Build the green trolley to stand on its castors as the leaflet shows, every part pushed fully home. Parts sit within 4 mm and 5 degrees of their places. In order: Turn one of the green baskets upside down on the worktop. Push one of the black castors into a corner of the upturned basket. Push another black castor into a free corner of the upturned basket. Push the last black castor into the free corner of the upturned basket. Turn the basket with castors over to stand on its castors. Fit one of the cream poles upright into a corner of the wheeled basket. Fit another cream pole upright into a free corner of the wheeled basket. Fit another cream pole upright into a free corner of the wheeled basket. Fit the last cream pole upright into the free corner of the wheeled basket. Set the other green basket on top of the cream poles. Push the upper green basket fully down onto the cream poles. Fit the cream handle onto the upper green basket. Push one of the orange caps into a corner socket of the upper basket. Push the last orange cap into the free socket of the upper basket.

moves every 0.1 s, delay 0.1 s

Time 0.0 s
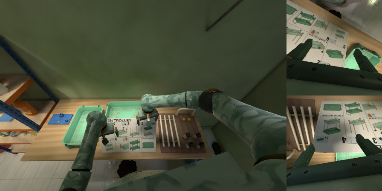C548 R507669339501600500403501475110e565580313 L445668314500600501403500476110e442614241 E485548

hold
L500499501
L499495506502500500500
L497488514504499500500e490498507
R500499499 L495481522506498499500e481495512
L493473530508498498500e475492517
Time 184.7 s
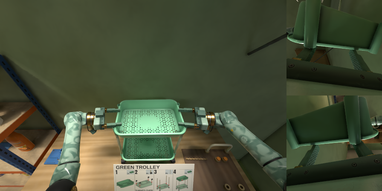C538 R548615348405518525475507403085e608596263 L470615350596517523478493597084e435613268 E500538

R501518503496501498500 L501519502496500502500
R500514502493501498500 L500517501493500503500
R500513501490501498500 L499517500490500503500
R500513501490500498500 L500516500490500503500
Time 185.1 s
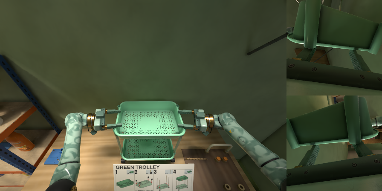C538 R548618348405518525475504403085e607597264 L470617350596518523478496597084e435613268 E500538

hold
R500512502498500497500 L500515501498500503500
R500511502503501497500 L499514501502500503500
R500510502506501498500 L499514502505500503500
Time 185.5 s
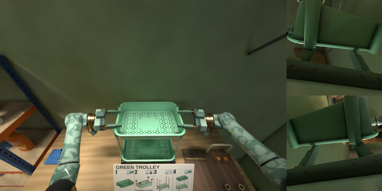C538 R548618348405519525475503403084e607597264 L470617349596518523477497597084e435613268 E500538

R501510502507500498500 L500514502508500503500e508502497
R500511502506500497500 L500514501507500503500e508502497
Le506502497
R500513501499500498500 L500516501500501504500
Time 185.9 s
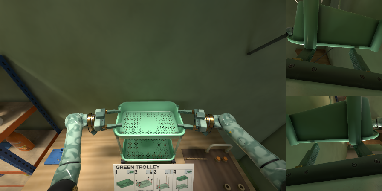C538 R548617348405517527474510404084e606598263 L470617350596516524477492597083e436613268 E500538

R500513501495500498500 L500516501497501504500
R500512502496499498500 L499515501498500503500
hold
hold
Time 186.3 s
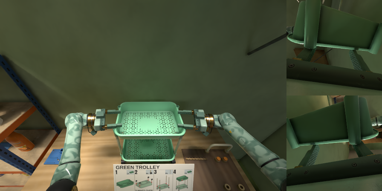C538 R548618348405518526475503403084e607597263 L470617349596518523477497597084e436613268 E500538

R500511501501500497500
hold
hold
hold
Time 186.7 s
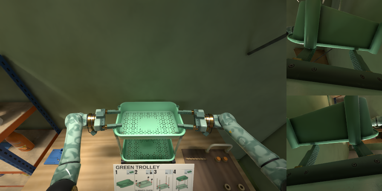C538 R548618348405519526475504403084e607597263 L470617349596518523477497597084e436613268 E500538

R500513502
R500514502500500498500 L500515501
R500515501497500498500 L500515501498501503500
R500515501494500498500 L500515501495501503500
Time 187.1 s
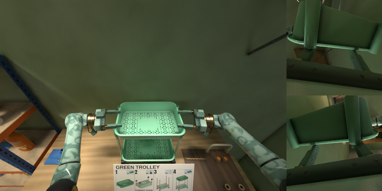C538 R548618348405518526475503403084e607597264 L470617350596518523477497597084e436613268 E500538

R500515501493500497500 L500516501493501503500
hold
R500516501498500497500 L499516501498500503500
R500515502502500498500 L499515501502500503500
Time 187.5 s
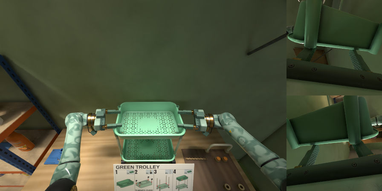C538 R548618348405519526474502403084e607597264 L470617350596518522478498597084e435613268 E500538

R500515502505500497500 L500515502505500504500
R501515502507500496500 L500515502508500504500
R501515502507500496500 L500515502508500503500
hold
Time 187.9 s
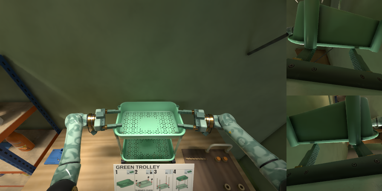C538 R548617348405517527474509404084e606598263 L470617350596516524477491597083e436613268 E500538

R500517502500500497500 L500517502500500504500
R500517502496500497500 L500517501496501504500
R500516501497499497500 L500516501498501504500
hold
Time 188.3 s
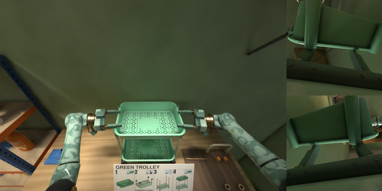C538 R548618348405518526474503403084e606597263 L470617350596518523477496597083e435613268 E500538

hold
hold
R500514502 L500514501
R500507501 L500508501
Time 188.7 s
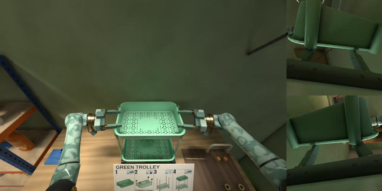C538 R548618348405518526474504403084e606597264 L470617350596518523477496597083e435613268 E500538

R500499501e507496498 L500501501
R502491502e509493498 L499494502501501502500
R507483501e510491499 L495487501
R522482499501500499500 L482485499e489496503
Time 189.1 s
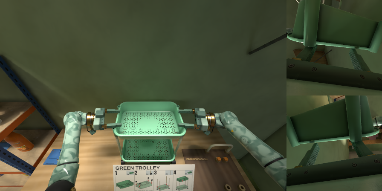C538 R548615346405520525475504403084e608595261 L469615348595520522478496597084e434613265 E500538

R538487498501501498461e511491496 L469488497501500501500e481495502
R547493500502503492500e514488493 L461489496499497503500e474496498
R549499502502504484500 L459489496497494505500e472498493
R548502502503506479500 L468490493495492508500e478501489
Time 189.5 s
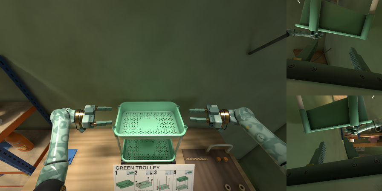C538 R565611347408528529472508404045e614591259 L456610348594524525475496597084e427612266 E500538

R545505500504507477500 L479491490494490510500
R542507498504507475500 L486491489494489511500
R541506498504508475500 L488491490494489511500
R538506497504508475500 L489492491493490511500
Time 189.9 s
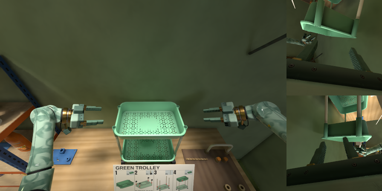C538 R586613347430558541468526409045e625579252 L446605344582542538459499591084e417613259 E500538

R537506497504508475500 L489492491494490510500
R537506496503508475500 L489493491495491509500
R537505495503507475500 L491494492495493508500
R537505495504507475500 L495497495497496505500
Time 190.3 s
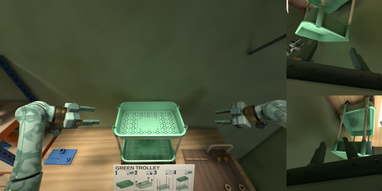C538 R600615345456575550470540413045e630572247 L442602340571555544448500585084e412613256 E500538

R537504496504508475500 L498499499
R537503496504508476500
R538502495504507476500
R538502495503507475500
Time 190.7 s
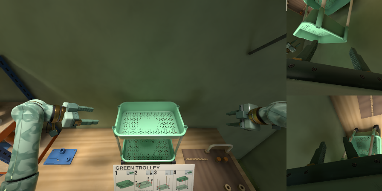C538 R618617343495582558479556419045e635562241 L441602340569558544446500584084e410612256 E500538

R538501495503508475500
R536501495504508476500
R533501495504507477500
R528500495503506481500
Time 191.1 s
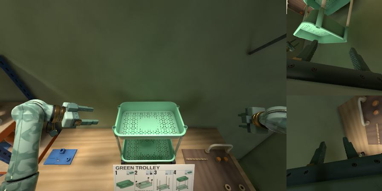C538 R632617341526576560491564424045e635561239 L441602340569558544446500584084e410612256 E500538

R521499496502505486500
R512500498501503492500 Le504501501
hold
hold
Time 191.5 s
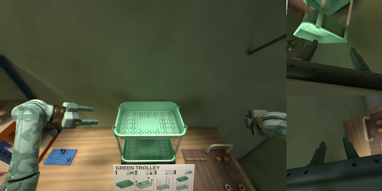C538 R639617340542568560498567426045e635562239 L441602340569558544446500584084e411612256 E500538

hold
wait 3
R500501499
hold
hold
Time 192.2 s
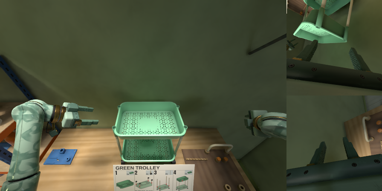C538 R639617340542568560498567426045e635562239 L441602340569558544446500584084e411612256 E500538

hold
R500500500
R500501500
R500503500e500505500 Le498502501
R500505500e500507500 Le496504502
R500507500e500507500 Le495505503
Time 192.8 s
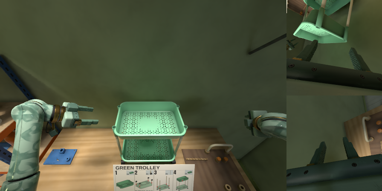C538 R639617340542568560498567426045e635563239 L441601340569558544446500584084e410612257 E500538

R500507500e500507500 Le495505504
R500509499e500509500 L500499500e494506505
R500511499e500511500 Le493507505
R500513500e500513501 Le492507505
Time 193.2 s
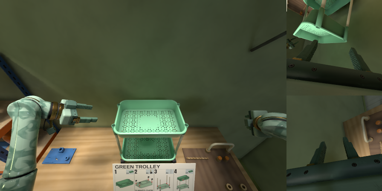C538 R640617339542568560498567426045e635562239 L441597340569558544446500584084e408610258 E500538

R500514500e500514501 Le491508506
R499515500e500515501 L500498500e491508507
R499517500e500516501 Le490509508
R500518500e500517501 Le489509509
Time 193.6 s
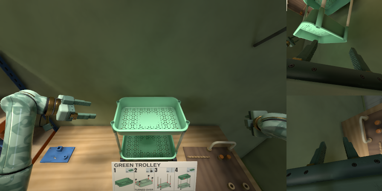C538 R639617339542568560498567426045e635561239 L441590339569558544446500584084e405607260 E500538

R500519499e501518500 Le489509509
R500519499e501518500 Le489509509
R500520500e500519501 Le488509509
R500521500e500520501 Le488508510
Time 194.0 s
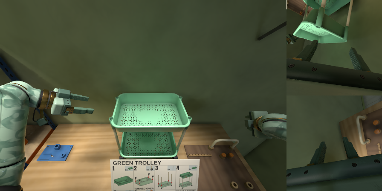C538 R639617339542568560498567426045e635561238 L441581338569558544446500584084e399602264 E500538

R500522500e500520501 Le489508510
R500523499e500520501 Le489507510
R500523499e500520501 Le489507510
R500523500e500520502 Le490507510
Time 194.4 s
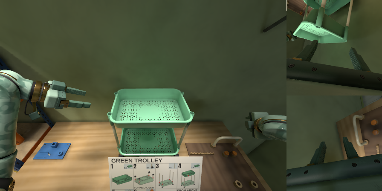C538 R639618337542568560498567426045e635560237 L441573337569558544446500584084e395596266 E500538

R500523500e500520502 Le490506510
R500522500e501519502 Le490505510
R500521499e501518502 Le491506510
R500520499e501517502 Le492505510
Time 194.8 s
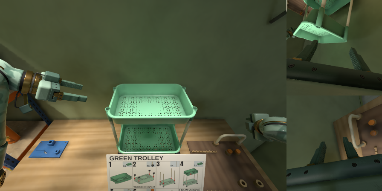C538 R639619336542568560498567426045e635560237 L441562336569558544446500584084e389589270 E500538

R500520499e501517502 Le492505509
R500519500e501516502 Le492505509
R500520500e501517503 Le492505510
R500520500e501516503 Le493505510
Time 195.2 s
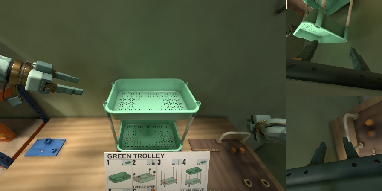C538 R639619335542568560498567426045e636558235 L441555334569558544446500584084e387583272 E500538

R500519500e501515502 Le493504510
R500517500e501514503 Le494504510
R500517499e502513503 L500500500e494504510
R500516500e501511503 Le495504509
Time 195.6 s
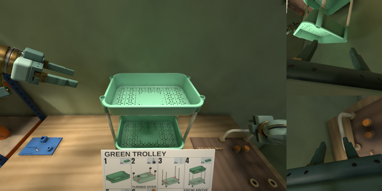C538 R639617332542568560498567426045e637555234 L441544332568558544446500584084e383574275 E500538

R500515500e501510503 Le496503507
R500513500e500509502 Le497503505
R500511499e500508502 Le498503505
R500510499e500507502 Le498503504
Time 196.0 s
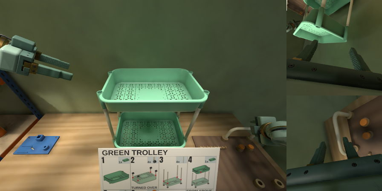C538 R639617330542568560498567426045e637553233 L441538330569558544446500584084e382569276 E500538

R500509499e500506502 Le498503504
R500507500e500506502 L500501500
R500505500e500504501
R500503499e500502501
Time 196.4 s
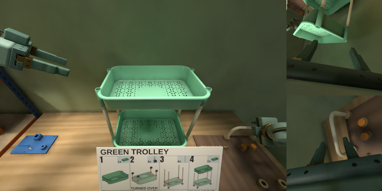C538 R639617329542568560498567426045e637551233 L441535329569558544446500584084e381566276 E500538

Re500501501
hold
hold
hold
R505508508
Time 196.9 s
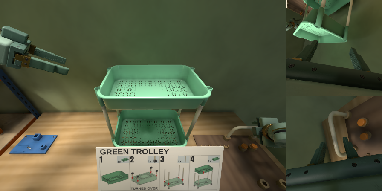C538 R639616329542568560498567426045e637551232 L441534329569558544446500584084e381565276 E500538

R509515515500500499500
R511519518e493533508 L500500500
R511518517e492528509
R509516514
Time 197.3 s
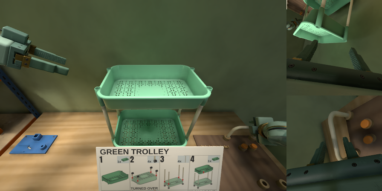C538 R643622334542568560498567425045e635561234 L441534329569558544446500584084e381566276 E500538

R507513510
R504507506
hold
hold
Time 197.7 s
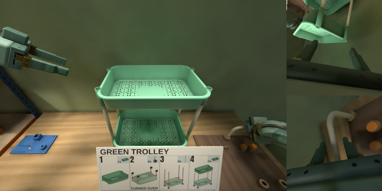C538 R646627339542568560498567425045e633569237 L441535329569558544446500584084e381566276 E500538

R499500499500500500460
R500500500500500500460
R500500500500500500471
hold
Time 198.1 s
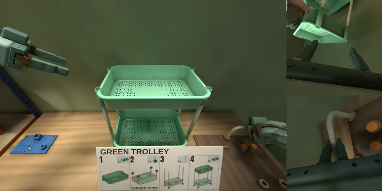C538 R646628339542568560498567425014e633569237 L441535329569558544446500584084e381566276 E500538

hold
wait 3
Re502494501
Re503489504
Re504485506
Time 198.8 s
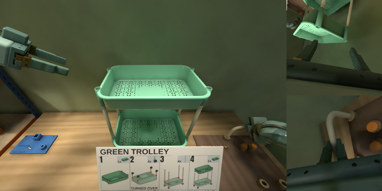C538 R646627339542568560498567426014e633568238 L441534329569558544446500584084e381566276 E500538

Re503485506
Re502488507
R500500500e502488505
Re502488505
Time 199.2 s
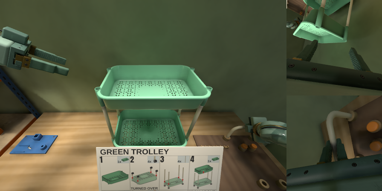C538 R646627339542568560498567426014e634561241 L441534329569558544446500584084e381566276 E500538

hold
Re501491503
R499499500e501488504
Re500491506
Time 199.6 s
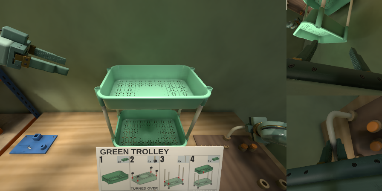C538 R646627339542568560498567426014e635557243 L441534329569558544446500584084e381566276 E500538

hold
Re500495504
hold
R500499500
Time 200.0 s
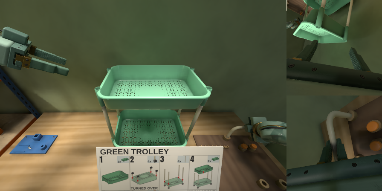C538 R646627339543568560498567425014e635555244 L441534329569558544446500584084e381566276 E500538

hold
hold
R500488500
R500475499
R500464497
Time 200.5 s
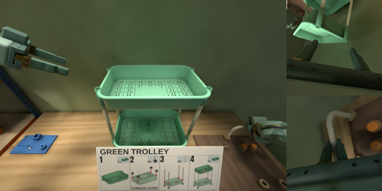C538 R646626339543568560498567425014e635554244 L441534329569558544446500584084e381566276 E500538

R499459495500499500500
R496454495500497500500
R492451496500495500500
R486450499500491500500
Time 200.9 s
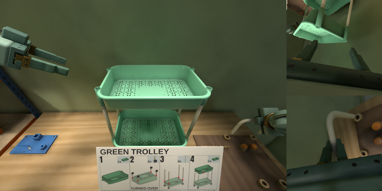C538 R645609337541568561500567426014e637548237 L441534329569558544446500584084e381566276 E500538

R480451504500487500500
R474453508500484500500
R470455510500482500500
R468456511501481500500
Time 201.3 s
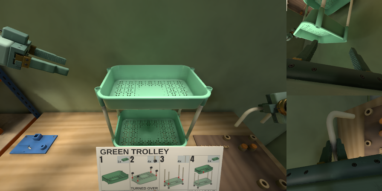C538 R637588339530568567513567426014e637544232 L441534329569558544446500584084e381566276 E500538

R467457511501480500500
R467457511500480500500
R467456511500480500500
R467456510500480500500
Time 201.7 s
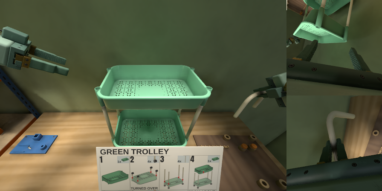C538 R621567344507568573536566434014e637543237 L441534329569558544446500584084e381566276 E500538

R467457510500481500500
R467457510500481501500e495494527
R468457509500481501500
R468457509501481500500
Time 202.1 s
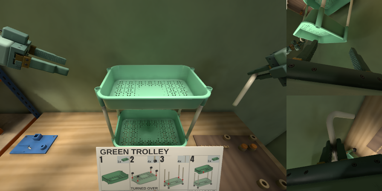C538 R607549348486568572553567447014e635541248 L441535329569558544446500584084e381566276 E500538

R467458509501480500500
R467457508500480500500
R465458506500481500500
R461463501500480500500
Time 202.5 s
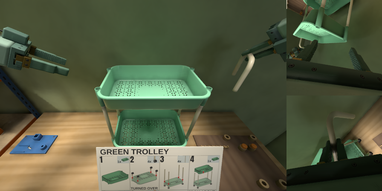C538 R595533352468568566565567463014e630537260 L441535329569558544446500584084e381566276 E500538

R456470495500480500500
R453478488501480500500e486487517
R451486483501481501500e490490511
R451493480500483501500e491495511
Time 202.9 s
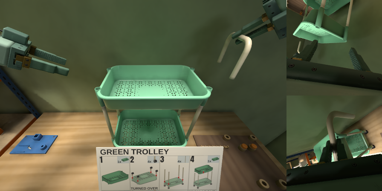C538 R576520350450568553573566484014e623531271 L441535329569558544446500584084e381566276 E500538

R452499481499485500500
R460505487500490500500
R471510494
R484508498500499501500
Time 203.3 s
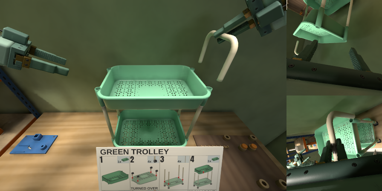C538 R557519344440568542575566499014e619530276 L441535329569558544446500584084e381566276 E500538

hold
hold
hold
hold
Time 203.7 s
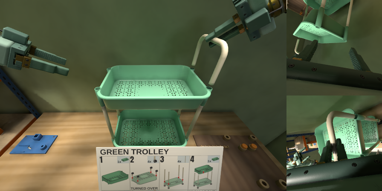C538 R552521343439568541574567500014e618531277 L441535329569558544446500584084e381566276 E500538

hold
R501499500
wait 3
R499504499
R499509500
